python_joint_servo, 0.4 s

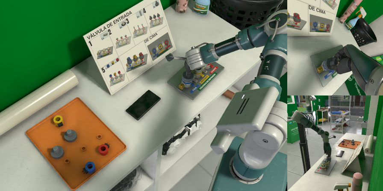R joints 11 108 -47 115 50 -58 113, 345 -549 1004, -1 2 -100, 30 -96 -2, 5, tips 11 32 125, 19 59 125, 7 44 72, -10 42 64, -22 41 57. Torso joints 811. Base. Camera 147 392 2127, 23 -54 -81, -91 -41 1
arm.servo_j([0.184, 1.892, -0.819, 2.002, 0.866, -1.008, 1.978])
arm.gripper.move(0.005)
arm.move_thumb(0.011, 0.032, 0.125)
arm.move_index(0.019, 0.059, 0.125)
arm.move_middle(0.007, 0.044, 0.072)
arm.move_ring(-0.010, 0.042, 0.064)
arm.move_little(-0.022, 0.041, 0.057)
torso.move(0.811)
base.move(0.000, 0.000, 0.000)

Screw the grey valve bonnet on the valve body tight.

arm.servo_j([0.184, 1.893, -0.818, 2.003, 0.868, -1.009, 1.978])
arm.gripper.move(0.009)
arm.move_thumb(0.017, 0.028, 0.125)
arm.move_index(0.015, 0.065, 0.125)
arm.move_ring(-0.010, 0.041, 0.064)
arm.move_little(-0.021, 0.041, 0.057)
